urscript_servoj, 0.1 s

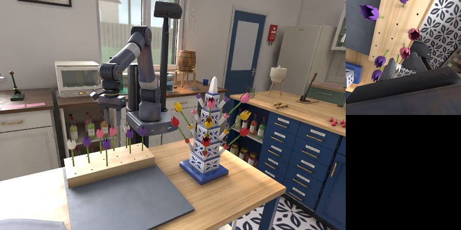R joints 46 28 84 0 69 2, 369 -320 201, 0 0 -100, -75 -67 -1, 45. Torso joints 584. Base. Camera 1230 -529 553, -81 49 -34, 50 86 5
servoj([0.8060, 0.4817, 1.4630, 0.0060, 1.1977, 0.0345])
rq_move(150)
set_torso([0.584])
set_base([0.000, 0.000, 0.0000])

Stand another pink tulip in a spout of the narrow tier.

servoj([0.8086, 0.4875, 1.4668, 0.0063, 1.1885, 0.0316])
set_base([0.000, 0.000, 0.0004])
